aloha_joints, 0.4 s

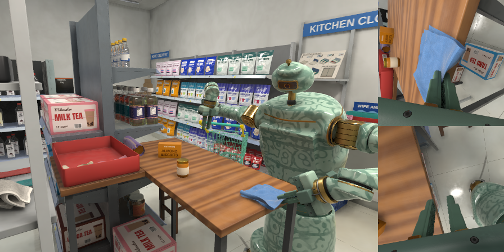R joints 158 94 -100 138 -143 161 65, 360 -396 111, 7 -11 -99, -100 -2 -7, 21. L joints 119 75 -107 110 158 -59 30, 528 226 15, 8 -83 -56, -4 56 -83, 3. Torso joints 106. Base. Camera 1130 608 374, -54 -82 -20, -84 54 2
[2.072, 1.311, -1.863, 1.921, 2.764, -1.038, 0.531, 0.03, 2.763, 1.633, -1.748, 2.413, -2.500, 2.816, 1.129, 0.19, 0.106, 0.000, 0.000, 0.000]

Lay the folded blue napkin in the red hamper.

[2.100, 1.310, -1.865, 1.931, 2.731, -1.053, 0.584, 0.00, 2.763, 1.633, -1.747, 2.413, -2.501, 2.817, 1.128, 0.19, 0.106, 0.000, 0.000, 0.000]
